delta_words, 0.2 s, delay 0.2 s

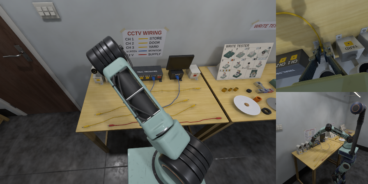R -144 682 671, -3 90 43, -100 -1 -6, 11. Base. Camera 739, 0 79 62, 100 0 0

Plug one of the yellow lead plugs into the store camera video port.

R near 2 open 13 B500500500
